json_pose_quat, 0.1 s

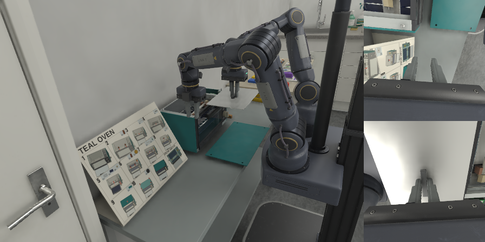R 351 -37 217, 0 0 -100, 100 1 0, 11. L 430 227 215, 0 0 -100, -100 0 0, 27. Base. Camera -62 1040 667, 50 -74 -45, -85 -52 -9
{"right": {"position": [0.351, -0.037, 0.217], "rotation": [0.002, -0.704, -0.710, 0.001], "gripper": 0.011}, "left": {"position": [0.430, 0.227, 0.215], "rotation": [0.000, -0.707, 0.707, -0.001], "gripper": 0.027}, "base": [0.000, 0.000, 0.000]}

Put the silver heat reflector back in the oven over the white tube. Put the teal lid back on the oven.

{"right": {"position": [0.400, -0.022, 0.229], "rotation": [0.002, -0.705, -0.710, 0.001], "gripper": 0.000}, "left": {"position": [0.411, 0.261, 0.215], "rotation": [0.000, -0.707, 0.707, 0.001]}}
